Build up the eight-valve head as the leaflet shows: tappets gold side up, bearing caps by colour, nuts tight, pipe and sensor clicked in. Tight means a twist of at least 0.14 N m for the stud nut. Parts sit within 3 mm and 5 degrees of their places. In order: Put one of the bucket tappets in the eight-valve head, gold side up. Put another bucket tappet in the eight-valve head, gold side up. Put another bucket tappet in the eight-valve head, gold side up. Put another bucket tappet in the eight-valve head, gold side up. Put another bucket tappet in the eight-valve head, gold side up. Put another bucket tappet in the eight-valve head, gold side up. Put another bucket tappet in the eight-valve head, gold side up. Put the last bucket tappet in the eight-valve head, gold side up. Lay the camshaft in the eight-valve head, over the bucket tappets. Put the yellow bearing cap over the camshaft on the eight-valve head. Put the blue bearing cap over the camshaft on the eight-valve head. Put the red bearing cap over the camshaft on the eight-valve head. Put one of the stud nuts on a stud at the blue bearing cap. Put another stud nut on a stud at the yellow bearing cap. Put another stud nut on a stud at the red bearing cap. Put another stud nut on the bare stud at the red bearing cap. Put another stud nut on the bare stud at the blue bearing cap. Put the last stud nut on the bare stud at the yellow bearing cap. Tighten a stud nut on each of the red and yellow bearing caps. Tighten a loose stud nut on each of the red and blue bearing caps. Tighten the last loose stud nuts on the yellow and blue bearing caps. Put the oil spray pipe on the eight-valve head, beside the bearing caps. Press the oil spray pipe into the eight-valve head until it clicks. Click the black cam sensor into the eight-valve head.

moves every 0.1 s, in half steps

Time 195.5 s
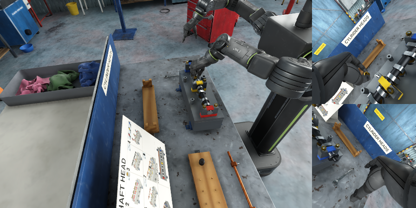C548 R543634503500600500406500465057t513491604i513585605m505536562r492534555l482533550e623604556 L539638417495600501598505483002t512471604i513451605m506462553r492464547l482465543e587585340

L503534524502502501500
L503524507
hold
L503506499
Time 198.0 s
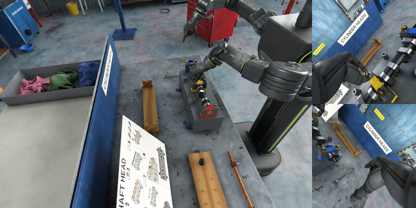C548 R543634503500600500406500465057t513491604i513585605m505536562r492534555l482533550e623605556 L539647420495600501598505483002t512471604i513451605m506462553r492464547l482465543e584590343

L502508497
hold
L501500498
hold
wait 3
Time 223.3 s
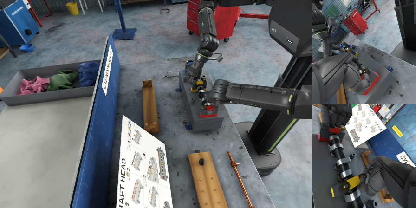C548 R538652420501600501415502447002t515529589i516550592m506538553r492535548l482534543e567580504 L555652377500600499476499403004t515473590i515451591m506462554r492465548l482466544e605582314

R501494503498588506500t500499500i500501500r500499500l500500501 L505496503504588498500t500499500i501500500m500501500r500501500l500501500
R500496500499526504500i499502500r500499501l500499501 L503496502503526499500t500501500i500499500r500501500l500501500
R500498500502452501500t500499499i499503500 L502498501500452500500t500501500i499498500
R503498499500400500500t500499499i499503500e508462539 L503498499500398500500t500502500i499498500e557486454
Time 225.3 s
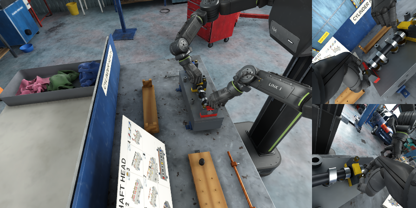C548 R538652419500600500564500423002t516528590i515549591m506536559r492533553l483533548e565589489 L555651376501600500599499489003t514473590i515451590m505464560r491466553l482467548e614589310

R501498506500622500500t502521487i505481486m500500497r500500498l500500498 L502500504498622499500t503486492i503513492m500500497l501499498e527454477
R501498506499628502500t501518490i504483489r500500498l500500498 L502500504502628501500t502487493i502512493r500500498
R502498504497622501500t501514492i503486492m500500497r500500498l500500498 L502498504503620502500t502489493m500500497r500500498l500500498e484448502
R504498505497612501500t500510494i502489494r500500498l500500498 L499496504502610504500t503490494i502512493r500500498l500500498
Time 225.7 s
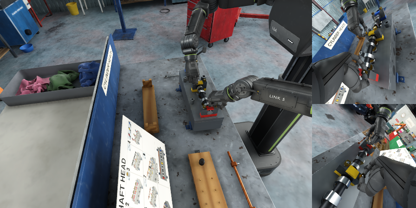C548 R537652420499600502500502400002t516528590i515549591m506536556r492533551l483533546e567583503 L555652376502600499570498428001t513471589i519450591m505463557r492466551l482466546e617582307

R506498506496604499500t499507496i501492496m500500497r500500498e499434512 L498496503502602504500t503492496m500500497r500500498e476476508
R508500506496602499500t499504498i501494498r500500498l500501498 L498496503502602504500t503493496i499510494r500500498l500500498
R508498503496606499500i501495498m500501498r499501498 L498496503503608502500t502493497m500500498r500499498
R506498502496616502500i501493497 L501496506504618501500i502510495m500499498l500499498
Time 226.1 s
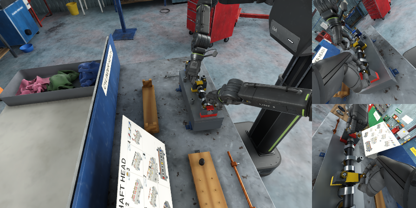C548 R538652420501600502445502416003t514528590i515551592m506537553r492534548l482534544e567576506 L555652376500600498519498402002t515472589i515450591m505463554r492466548l482466544e612581310

R503496502496630502500l500501499 L501496506503630499500r500499499e427522552
R502496501497630505500t501505498i502490495r500501499 L504494505503630499500t500492496i502511494r500499499e418510561
R502494501497598505500 L504494505503596499500t501489496i503513494
Rt501506498r500501500l500501499
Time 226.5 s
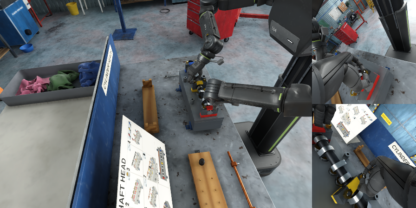C548 R538652420501600500406501465003t514527590i515549592m506537553r492535547l482534543e567585502 L555652377500600500458500409003t515473590i515451592m505462553r492465547l482465543e601583318

Rr500501500 Lt501490496i503511494r499499499
Rt501506498i502493496 L502496501500508500500t500492496i502509495
Rt501505498i501494496 L502498501t500495497i500506496l500499500
Rt501503498i501495497r500501500 Lt502497498
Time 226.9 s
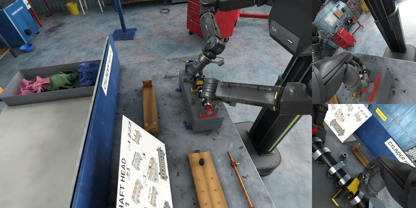C548 R538651420500600500405500470003t514527590i516549592m506537553r492536547l482535542e567587501 L555651377500600500453500412003t514473590i517452592m505462553r491464547l482465543e599583319

Rt500502499i500496498l500500501 Lt502498499i499504497
R502498501500504500500t500501500i500498499 L502498501500504500500t500498500i500502499
R502500501500510500500t500501500i501500500r500499500l500500499 L502498501500508500500t499499500i502500500l500501500
R503500499500482500500t500499500i500501500l500500499 L502500501500480500500t499500500i502499501
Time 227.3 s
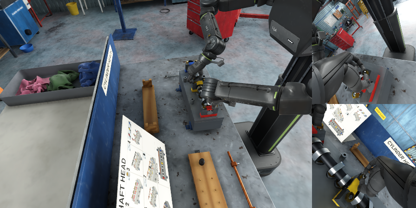C548 R538651420500600500404500472004t514526591i516549592m506537553r492536547l481535543e567587500 L555651377500600500451500413004t515474591i516451592m505462553r491464547l481465543e599583319

R503502499500432500500t500499500i500502500e507476533 L500500500500432500500t499501500i501499500e537490467
R503500499500390500500t501498500i500503500 L501500498500392500500t499502500i500498500
R504498501500370500500t500496500i500504500 L501498498500372500500t499504500i500497499
R503496502497370501500i499505500m500499504r500499502l501498502 L503498499502370501500i499493499m500501504r500500501l501501502
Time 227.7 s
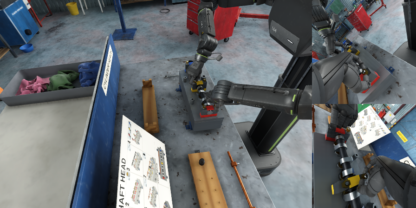C548 R539652420501600502427502431008t514524591i516552592m506537553r492535547l481535542e568582505 L555652376500600499495499400007t514476591i517448592m505462553r491464547l481465543e607581313

R497494501496382502500t500499500m500500505r500499505l501498504 L503496499502380501500t500502499i498494499m500500505r500502505l501501505
R491492499493396503500m499500506r500499504 L503496502503394502500t501500500i498497500m500500506r500501504l501501503
R491492496493404503500m499500505l500499505e504552498 L505496503504402501500i498500500m500500505r500502505e531496482
R496492495494396501500m500500504r500500502e507592490 L506496506504396501500m500501504r500501504l500500501e537538484
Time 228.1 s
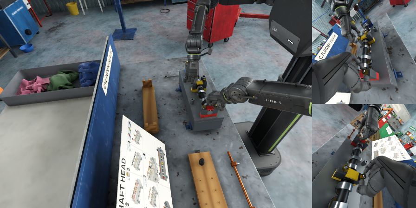C548 R538652420500600502487502401011t514523591i515556592m505537560r492534552l482533547e567578505 L555652376501600498560498420011t514477591i515443591m505463560r491466552l482467546e614578308

R503496499496384499500i500499500m500500503r500500504l500500503e502592465 L504496505503386502500m500500503r500501504l500501504e530560491
R507496500496370499500t500505500i500494500 L500494500502370504500t500495500i500505500
R508498498497358498500e488540396 L495494497501358506500
R508496498495376497500e484514391 L495492497502374508500i501505500
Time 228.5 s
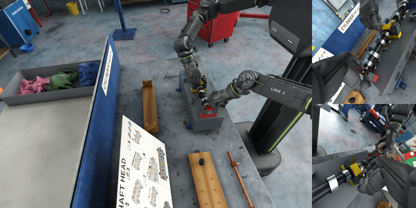C548 R538652420499600501546502411006t514526591i515552592m505537562r492534555l482533549e567590497 L556652376503600499595497468006t515474591i515447592m505463562r491466555l482468550e617587308

R507496497497412498500i500499499 L496494499500410507500i500499500
R504496501498456499500t501503497i501493496 L499494502501454506500t500501500i500499500
R503496502499488502500t502514491i503484490m500500498r500500498l501500499 L501496503499488502500t501492495i502510495m500500499r500500499l501499499
R502498504501532503500t503523484i505478483m500500497l501500498e499492526 L501498503499532502500t502481488i504520487m500500497r500500497l501500498
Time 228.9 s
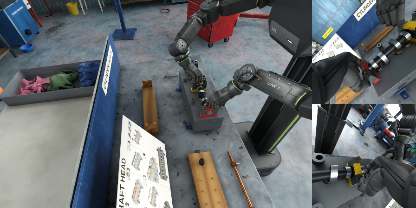C548 R538652419501600499575499434003t515527590i515549591m505537562r492534555l482533549e565590487 L555652376500600501600500505005t514473591i515449591m505463562r491466555l482467550e614591311

R501498503502580501500i505480484r500500497 L501500503498580499500t504475482i505523482l501500498
R501498506502614501500t503521487i504480486m500500497l500500498 L502500504498612499500t503477484i504520485m500500497l501500498
R501498506500626500500t502518489i503482489r500500498l500500498 L502498504500626500500t504477485i504520487m500500497r500500498l501500498e519452482
R501498506497624501500t501514492i503485492m500500497r500500498 L502498504502624501500t504479487i504519488r500500498
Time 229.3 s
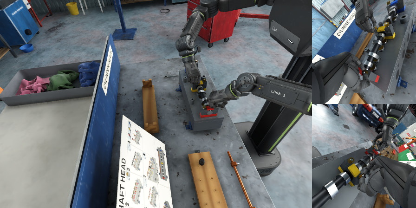C548 R538652419499600502525502403002t515528591i516549591m505537558r492534552l482533546e567587499 L555652376502600499585498448002t514472591i515450591m505463558r491467552l483467547e618586308

R502498504497612501500t501510494i502488494r500500498l500501498 L501498503502610504500t503482489i503517490m500500497r500500498l500500498e481456504
R504498505497600501500t500507496i501491496m500500497r500500498 L499500502502598504500t502487491i503514492r500500498l500500498
R505498503496592499500t500505497i501494497r500500498l500501498e494420494 L499500502502590504500t502491494i502510495m500500498r500500498
R508498506496592499500t499503498i500496498m500500498r500500498 L499500502501594503500t501494496i501508497m500500498r500499498l500499498
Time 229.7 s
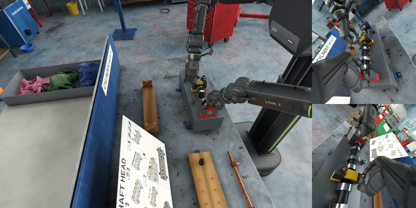C548 R537652420499600502468501405003t515527590i515549592m505537554r492534549l482534544e567576504 L555652376501600499545499411003t515472590i515451591m505463555r492467550l482467545e615581308

R508498503497598501500t499502499i501497499m500501499r500501499l500501499 L501498503502602501500t501496497i501506498m500500498r500499498
R506498502497610501500t499501499m500501500e501546498 L502498504503612499500t500496498i501505498m500499498
R503498502498626503500t501502499i501493497m500500501r499501500 L504496505503626499500r500499499l500499499e427524552
R501496503497630505500i501494497 L504496505504630501500t500497499e417514563
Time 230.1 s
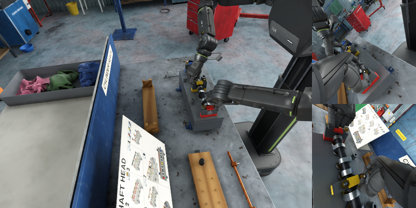C548 R538652420501600502425502434004t514528590i516550592m505538554r492535549l482535544e567579504 L555652376500600498493498400003t515472590i515450591m505462553r492466548l482466543e607584313

R502494501497602505500t500501500i500498499m500500499r500499500 L504496505504602501500t500499500i500501500m500501501
R502494501497556505500t500499500i500501500m500500499 L502496504503554499500t500501500i499500500r500501501l500501501
R502494501499480502500t500499500i500503500r501500500 L502496501501480498500t500501500i499498500
R503498499502418501500t500499500i499504500e507472536 L500498500500418500500t500502500i500498500e543488464
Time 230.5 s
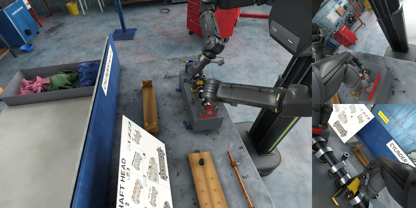C548 R538652420500600500408500460006t514526590i516551592m505537554r492534549l482535544e566583500 L555652377500600500462500407005t515474590i515449591m505463554r492466549l482467544e600584318

R503500499500380500500t500498500i499504500 L501498498500380500500t500502500i500497500
R504498501500368500500t500496500i500504500 L501498498502370501500t500503500i500497500
R502496501497378501500t500498500i500503500m500500503r500500502l500499502 L503496499502378501500i500497500m500500501
R496492499495396504500m500499504r499500503l500498502e496458488 L502496501503394502500m500500503r500500502l501500501e542474473
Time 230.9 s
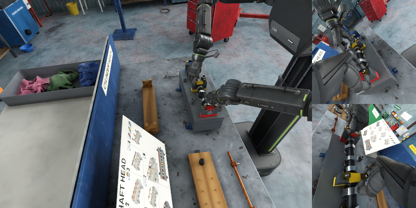C548 R539653420501600503455503411011t514523590i515556592m505537555r492534550l482534545e567574504 L555652376501600498529498404009t515477590i515446591m505463554r492466549l482467544e611581310

R491492496493412503500m500499504l500498502e502524504 L502496504504408501500i499498500m500500505r500500503
R492492497493416503500m500500504r499500503l500499503e507582512 L504496505504414501500t499500500m500500505r500501503l500500503e529504486
R500496500496404499500m500500504e507606500 L506496506504406501500m500500505r500500502l500500503e534540489
R504496501496388499500i500499499m500500504r500499504l501500503 L505496503502392501500m500500504r500500504l500501504e528558494
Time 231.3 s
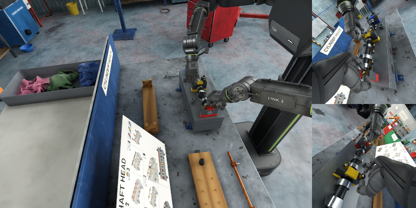C548 R537652420499600502495502400010t514523590i515556592m505536560r491534553l482533548e567581504 L555652376502600499567498426010t515477590i514444591m505463560r492467552l482467547e616581308

R507498500497372498500t501505500i500494499l501500503 L501496498501372503500t500495500i501505500
R508496498497358498500i500495500r500500502 L498494496501358506500l500500502
R507496497497376498500i500495500l500500501e487516393 L495494497502374508500
R507496497497414498500i499500500 L496494499500412507500i499500500
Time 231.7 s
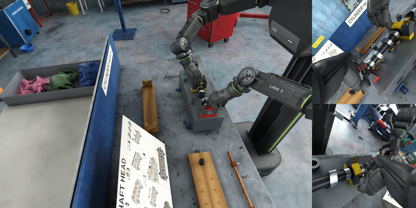C548 R538652419500600500567500426004t515527590i515552592m505536562r492534556l482533550e566590492 L555652376501600500600499493004t515473591i515448592m505463562r492467555l482467550e616590309

Rt500503498i501494497r500500499l500500499e493488450 Lt500503500i500501500
R504498501499488502500t502514492i504485490m500500498r500500497l500500498 L501496503499486502500t501491494i502511494m500500499r500499499l500500499
R503498502501532503500t503523484i505478483m500500497 L501498503500530500500t502480488i504520487m500500497r500500498l501500498
R501498503502580501500l501500498 L501500503498580499500t503475483i505522483r500500497
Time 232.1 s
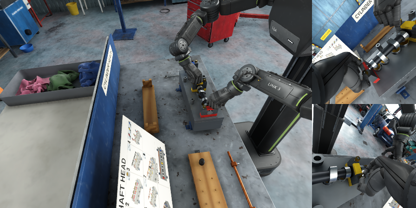C548 R538652419500600500569500427002t516527590i515549590m505536560r492534553l482533548e565589488 L555652376501600500600499496003t514473590i516451590m505463560r492466554l482467549e614592311

R501498506500614500500i505479485m500500497r500500498l501501498 L502500504498616499500t504476484i504520485m500500497l501500498
R501498506500630500500t501521487i504481488r500500498 L502500504500630500500t504477485i504520486m500500497r500500498l500500498e518450481
R503498507499628502500t500517490i503484491m500500497r500500498l500500498 L502500504503628502500t504480487i503518488r500500498l500500498
R504498505497618501500t500513492i503487493r500500498l500500498e502422540 L501498503502614504500t504483490i503516491m500500497r500500498l500500498
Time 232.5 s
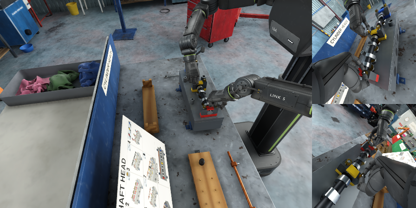C548 R537652419499600502507502400002t516528590i516549591m505536557r492534551l482533546e567584502 L555652376502600499574498433002t513472590i516450591m505463557r492467551l482467546e618585307

R504500505496606499500t499509495i502490496m500500497r500500498e499418516 L499498502502602504500t504487493i502513493r500500498
R507500504496598499500t498506496i501493497r500500498l500500498e501452510 L499500502502598504500t503491495i501509495m500500498r500500498l500499498e477490509
R508500503496602499500t499504498i501495498m500500498r500501498 L499500502503604502500t503494497i501507497m500500498r500500498
R508500503497610501500t499502499i500496498m500501499l500501499 L499498504503612502500t502496498i501505498r500499498l500499498
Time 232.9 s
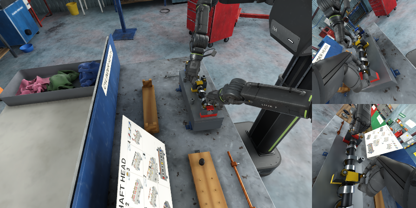C548 R538652420501600502452502412002t514528590i515551592m505536554r492534549l482533544e567576505 L555652376500600499527499404002t515472590i515450591m505463554r492467549l482466544e614583309

R503498502496624502500t500503499i501494498e503562495 L501498506503624499500t501497498i501505498m500499498
R502496501497636505500t501505498i501491496 L504498505503636499500t500495498i501507497e414512560
R502494501496620507500t501502499i501496498 L506496506503620499500t500498499i500503499m500499500
R502494501497584505500t500499500i500501500m500499500l500499500 L504496505503584499500t500500501i500500501m500501501r500501501l500500501
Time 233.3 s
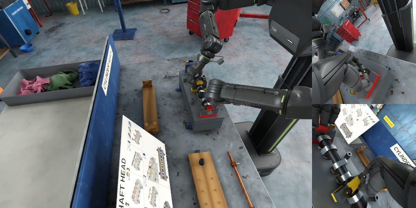C548 R538652420501600501408501462003t514528590i515550592m505537554r492535548l482534544e567585503 L555652377500600500461499408003t515473590i515450591m505462553r492466548l482466543e603585317

R502494501498518503500i500502500e498504492 L503496502503518499500t500501500i500499500
R501496498499446502500t500499500i500503500 L502498501501446498500t500501500i500498500
R503498499500394500500t500498500i499503500e507454541 L503498499500396500500t500502499i500497499e561486452
R503498499500370500500t500497500i499504500 L501498498500372500500t500503500i500496500
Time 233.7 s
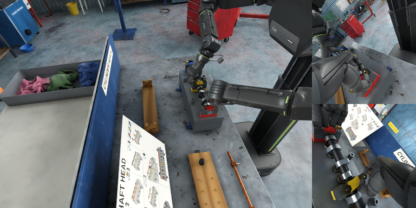C548 R538652420501600501421501439007t514525590i515553592m505536554r492535548l482533544e568584504 L555652376500600499486499401006t516474590i515448591m505463554r492467549l482466544e605584315

R502496501497370501500t500497500m500500501r500500501 L501496498502370501500m500500501
R497494501496384502500m500500504r500499504l500500501 L500496500503382502500t499502500i499497500m500500504r500500502l500501503
R491492499495398504500m500500505r500499503l500500503e497488493 L502496501503396502500t499501500m500500505r499499504
R492492497495406504500t501500501m500500505l501500503e505554503 L504496505504404501500m500500505
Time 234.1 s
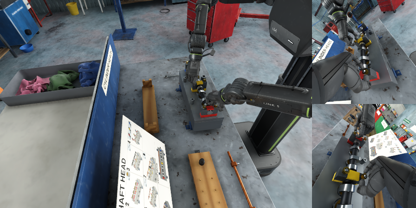C548 R538652420500600502474502404010t514523590i514556592m505536558r492534551l482533546e567575504 L555652376500600498549498413010t515477590i514444591m505464558r492466552l482467547e614581309

R498494496494398501500m500500505r500500502e507596493 L506496506504398501500m500500504r500500502l500500501e536534486
R503496499496384499500i500499500r500500504l501500504 L504496505503384502500m500500504r500500503l501500503e529556496
R506498502497368498500t501505500i501495500 L502496501501368503500t500495500i501504500r500500503
R508496498495356497500t500505500m500501501 L498494496501356506500
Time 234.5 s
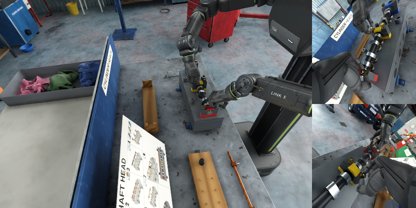C548 R538652420499600502537502407007t515525591i515553592m505536562r492534555l482533550e567588501 L556652376503600499591497459007t515475590i515446591m505464562r492466555l482467549e619587307

R508496496495374497500i501495500e485516389 L495492497502374508500i501504500
R507496497495412497500i500499500e487496412 L497494498502410508500i500503500
Rt501503498i501494497 Lt500502500i499500500
R503496502499488502500t502514492i503485490m500500498r500500498l500500498 L501496503499486502500t501492495i502509495m500500498r500500499l500500499
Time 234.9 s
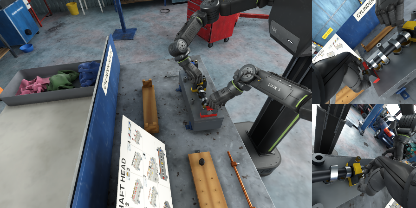C548 R538652419501600499575499434003t515527591i515550591m505537562r492534555l482533550e565590487 L555652376500600501600500505005t515474591i515448591m505464563r492466555l482467550e615594311

R503498502501532503500t503522484i505478483m500500497 L501498503498532499500t502481488i504518488m500500497r500500497l500500498
R502498504502580501500t503521485i505480484r500500497l500500498 L501500503498580499500t503475483i505522483
R501498506502614501500t502521487i505480487m500500497l500500498 L502498504498614499500t503480487i503517488m500500497l501500498e529452474
R501498506500630500500t501518489i504483489r500500498 L502498504500630500500t504477486i504520487m500500497r500500498l501500498
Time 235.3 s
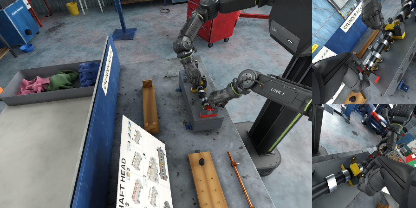C548 R538652419499600501542501409002t516528591i515549591m505537558r492534552l482533547e566588495 L555652376502600499593498464002t514472590i516450590m505464559r492466553l483467547e618590308

R501498506497628501500t500513492i503486492m500500497r500500498l501500498 L501498503502626501500t504479487i504519488r500500498e496448492
R504498505497614501500t499510495i502490495r500500498 L501498503502612504500t504482489i503517490m500500497r500500498l500500498
R504498505496600499500t499506497i502492497m500500497r500500498l500500498 L499498502504598505500t504485491i503514492r500500498l500500498
R507498504496592499500t499504498i501495498r500500498e496418495 L499498502502590504500t503489494i502511495m500500497r500500498
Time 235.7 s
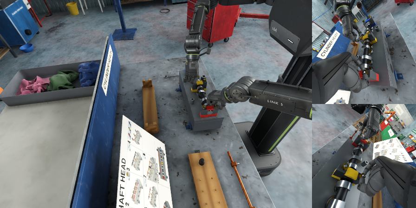C548 R537652420499600502479502402003t515528590i516549592m505537555r492533550l482533545e567578504 L555652376501600499554499416002t514472590i515450591m505463555r492466550l482467545e617584307

R509498504496592499500t499503498i500496498m500500498r500501498l500500498 L499500502502594501500t502492496i501508497r500500498l500500498e458508523
R508498503498600499500t499502499i499497499m500501499l500501499 L499498504502604501500t502494497i501506497m500499498r500499498
R506498502497612501500i500496498r499502500 L501498506503614499500t502496498i501505498l500499499
R502496501498628503500t501503498i501493497m500500501 L503498507503628499500t501496498m500499499e423516554
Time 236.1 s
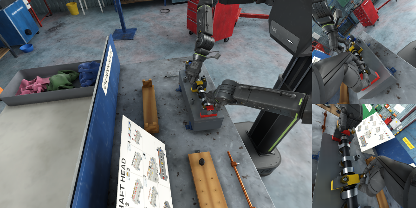C548 R538652420501600502431503428004t513528590i515551592m505538554r492535549l482534544e567576504 L555652376500600499500499400003t515472590i515450591m505463553r492466548l482466543e611585311

R501494503497628505500t502505498i502491496m500499500r500501500 L506496506503626499500t500494498i501507497r500499499e420506559
R502494501497592505500t502506497i502490495m500500499r500501499 L504496505503592499500t501492496i502509495l500499499
R503494502497552505500l500501499 Lt501491496i502510495
Rt501506498i501493496r500501498 Lt501490495r499499499
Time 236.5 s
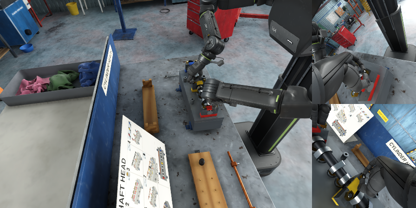C548 R538652420500600500405500469003t514527590i515549592m505538553r492536548l482535543e566583500 L555652377500600500454500411003t515472590i516451591m505462553r492465547l482465542e601586318

Rt501505498i501494497 Lt501490496
Rt500504498i501495497 L503498502500502500500t501491496i500508496
Rt500503499i501496498 Lt501492497
Rt500501499i500497498m500500501r500499501l500499501 Lt501493497i501506497
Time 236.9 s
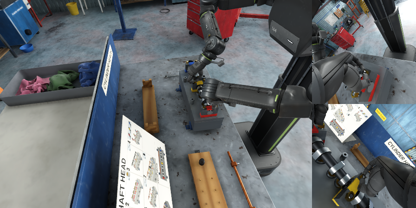C548 R538652420499600500404499471004t514527591i515549592m505538553r492536547l482535543e566584500 L555652377500600500453500412003t515472591i515451591m505462553r491464547l482465542e600586319

Rm500500502r500499502l501499502 Lt501494498
Ri500498498m500499503r500499503l501499503 Lt501495498i501505498
Rm500499503r500499503 Li500504498
R504496501t501503499i501497498 Lt500496498r500500501l500500501
Lm500500501
